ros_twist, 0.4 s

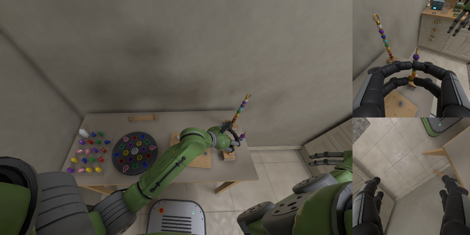R 300 -634 219, 0 0 -100, 51 86 0, 126, tips 18 -74 147, 18 74 147, -18 74 147, -18 -74 147. L 407 -223 272, 42 -74 -53, -87 -49 0, 0, tips 18 8 130, 18 -5 131, -18 -13 130, -18 12 130. Base. Camera 104 2 812, 58 4 -81, 6 -100 0

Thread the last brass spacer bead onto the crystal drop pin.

right_twist: {linear: {x: 0.000, y: 0.000, z: 0.000}, angular: {x: 0.00, y: 0.00, z: 0.00}}
right_gripper: {position: 0.126}
right_thumb: {thumb_x: 0.000, thumb_y: 0.000, thumb_z: 0.000}
right_index: {index_x: 0.000, index_y: 0.000, index_z: 0.000}
right_middle: {middle_x: 0.000, middle_y: 0.000, middle_z: 0.000}
right_ring: {ring_x: 0.000, ring_y: 0.000, ring_z: 0.000}
left_twist: {linear: {x: 0.045, y: -0.101, z: 0.109}, angular: {x: 0.00, y: 0.00, z: 0.29}}
left_gripper: {position: 0.000}
left_thumb: {thumb_x: 0.000, thumb_y: 0.000, thumb_z: 0.000}
left_index: {index_x: 0.000, index_y: 0.000, index_z: 0.000}
left_middle: {middle_x: 0.000, middle_y: 0.000, middle_z: 0.000}
left_ring: {ring_x: 0.000, ring_y: 0.000, ring_z: 0.000}
cmd_vel: {linear: {x: 0.000, y: 0.000}, angular: {z: 0.000}}
